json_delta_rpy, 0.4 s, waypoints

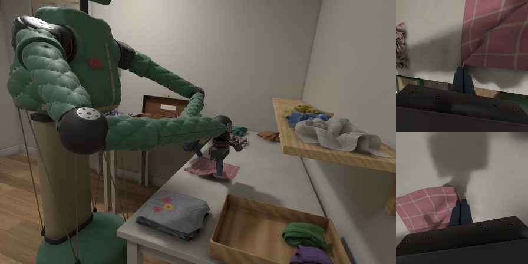R 782 -21 822, 6 3 -100, -14 -99 -3, 2. L 618 203 803, 34 47 -81, -27 -78 -56, 2. Base. Camera 931 -849 1213, -29 92 -25, 94 32 8

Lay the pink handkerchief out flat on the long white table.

{"right": {"position": {"x": 10.1, "y": -4.7, "z": 0.6}, "grip": 0.00}, "left": {"position": {"x": 0.2, "y": 0.1, "z": -0.2}, "rotation": {"roll": 0.1, "pitch": 0.0, "yaw": 0.0}, "grip": 0.00}}
